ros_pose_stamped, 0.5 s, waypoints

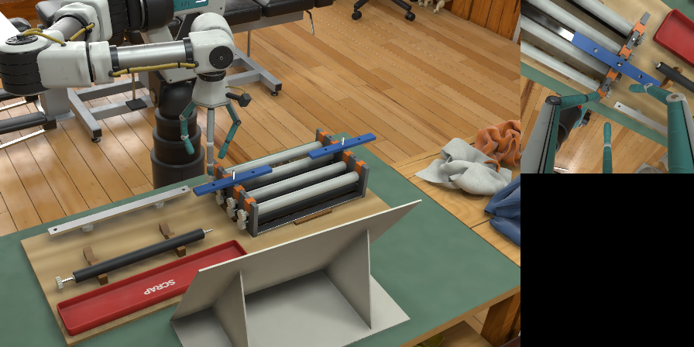R 428 -109 123, 0 -1 -100, 0 -100 1, 74, tips 0 -23 200, 47 27 199, -47 27 199. Base. Camera 1524 -677 958, -69 44 -58, 51 86 4
pose: {position: {x: 0.4282, y: -0.1089, z: 0.1225}, orientation: {x: 1.000, y: 0.000, z: 0.002, w: 0.003}}
gripper: {position: 0.0744}
thumb: {thumb_x: 0.0000, thumb_y: -0.0225, thumb_z: 0.1995}
index: {index_x: 0.0467, index_y: 0.0273, index_z: 0.1991}
middle: {middle_x: -0.0467, middle_y: 0.0274, middle_z: 0.1995}
base: {forward: 0.0000, left: 0.0000, turn_left: 0.000}

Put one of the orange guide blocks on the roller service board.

pose: {position: {x: 0.4284, y: -0.1086, z: 0.1221}, orientation: {x: 1.000, y: 0.002, z: 0.001, w: 0.005}}
gripper: {position: 0.0564}
thumb: {thumb_x: 0.0000, thumb_y: -0.0375, thumb_z: 0.1995}
index: {index_x: 0.0278, index_y: 0.0161, index_z: 0.2007}
middle: {middle_x: -0.0277, middle_y: 0.0159, middle_z: 0.2000}
base: {forward: 0.0000, left: 0.0005, turn_left: 0.000}
